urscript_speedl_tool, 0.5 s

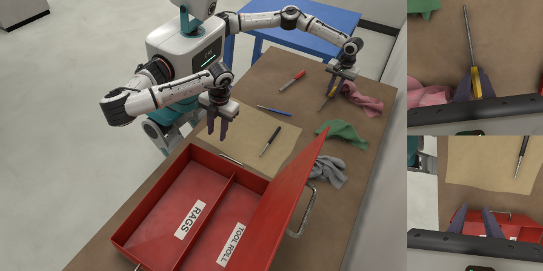R 52 756 651, 0 100 0, 82 0 -57, 40. L 623 889 1022, 0 100 0, -78 1 62, 22. Base. Camera 904, 0 76 65, 100 -1 0

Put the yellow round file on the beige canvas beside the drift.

speedl(in_tool([0.000, 0.000, 0.000, 0.00, 0.00, 0.00]), a=5) # right
rq_move(175) # right
speedl(in_tool([0.004, 0.003, -0.073, -0.01, 0.01, 0.19]), a=5) # left
rq_move(255) # left
set_base([0.000, 0.000, 0.000])
